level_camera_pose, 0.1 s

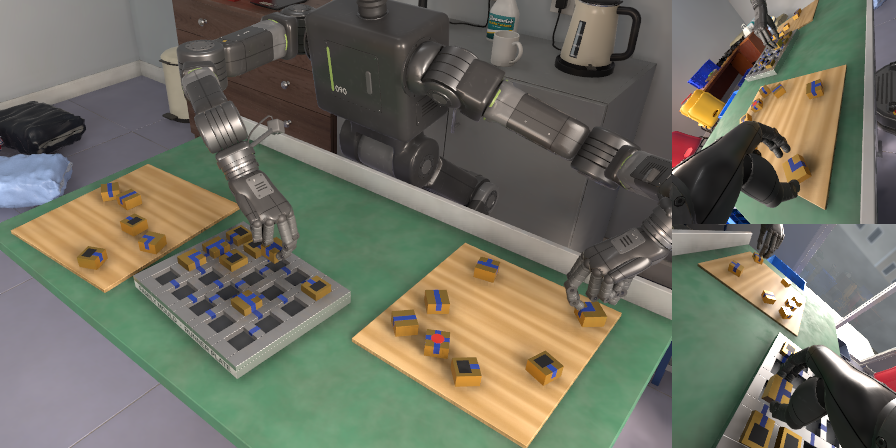R -106 637 863, 0 100 0, 70 0 -71, 31, tips 15 23 124, 24 69 126, 7 69 126, -11 42 56, -22 42 51. L 414 648 739, 0 100 0, 100 0 5, 41, tips 15 -19 124, 24 -75 126, 6 -75 126, -10 -41 66, -22 -39 60. Base. Camera 704, 0 57 82, 100 0 0
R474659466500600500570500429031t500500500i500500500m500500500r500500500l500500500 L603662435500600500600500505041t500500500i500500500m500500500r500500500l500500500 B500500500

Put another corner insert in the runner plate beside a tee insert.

R474661465500600500570500429016t501517496i498491498m500492497l501499501 L603665435500600500600500505045t500502500i500498500m500498500l500500499
